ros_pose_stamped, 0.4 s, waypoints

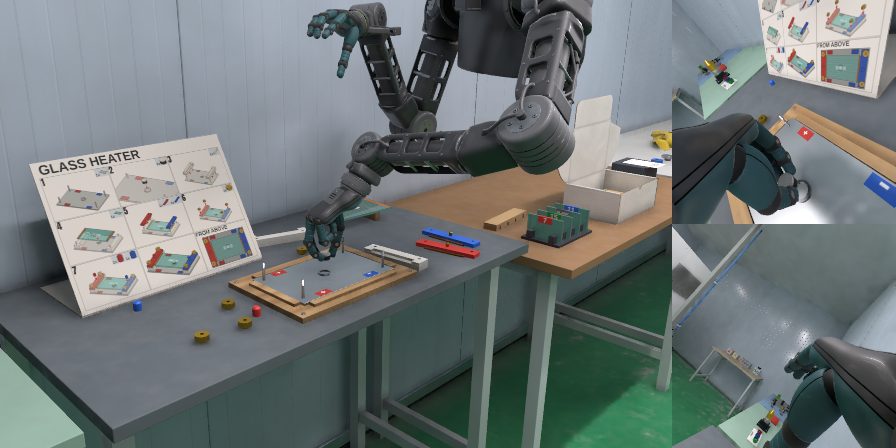R 419 41 449, 46 54 -70, 44 54 71, 96, tips 15 -12 123, 21 106 124, 4 106 125, -13 107 122. L 467 174 65, 0 0 -100, -98 -22 0, 13, tips 15 -32 124, 24 -60 126, 6 -61 125, -10 -43 56. Base. Camera 746 1420 546, -22 -92 -31, -97 24 0
right_pose: {position: {x: 0.4194, y: 0.0415, z: 0.4488}, orientation: {x: 0.312, y: 0.868, z: 0.361, w: 0.136}}
right_gripper: {position: 0.0960}
right_thumb: {thumb_x: 0.0150, thumb_y: -0.0120, thumb_z: 0.1231}
right_index: {index_x: 0.0211, index_y: 0.1057, index_z: 0.1242}
right_middle: {middle_x: 0.0040, middle_y: 0.1063, middle_z: 0.1253}
right_ring: {ring_x: -0.0125, ring_y: 0.1067, ring_z: 0.1216}
left_pose: {position: {x: 0.4674, y: 0.1738, z: 0.0651}, orientation: {x: 0.781, y: -0.624, z: 0.000, w: 0.001}}
left_gripper: {position: 0.0128}
left_thumb: {thumb_x: 0.0155, thumb_y: -0.0325, thumb_z: 0.1244}
left_index: {index_x: 0.0236, index_y: -0.0596, index_z: 0.1256}
left_middle: {middle_x: 0.0065, middle_y: -0.0610, middle_z: 0.1254}
left_ring: {ring_x: -0.0100, ring_y: -0.0426, ring_z: 0.0562}
base: {forward: 0.0000, left: 0.0000, turn_left: 0.000}

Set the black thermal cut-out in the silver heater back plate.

right_pose: {position: {x: 0.4197, y: 0.0414, z: 0.4480}, orientation: {x: 0.312, y: 0.868, z: 0.361, w: 0.136}}
left_pose: {position: {x: 0.4693, y: 0.1734, z: 0.0491}, orientation: {x: 0.781, y: -0.625, z: 0.003, w: 0.001}}
left_gripper: {position: 0.0000}
left_thumb: {thumb_x: 0.0165, thumb_y: -0.0405, thumb_z: 0.1225}
left_index: {index_x: 0.0235, index_y: -0.0551, index_z: 0.1245}
left_middle: {middle_x: 0.0063, middle_y: -0.0562, middle_z: 0.1236}
left_ring: {ring_x: -0.0100, ring_y: -0.0416, ring_z: 0.0569}
base: {forward: 0.0004, left: 0.0002, turn_left: 0.000}
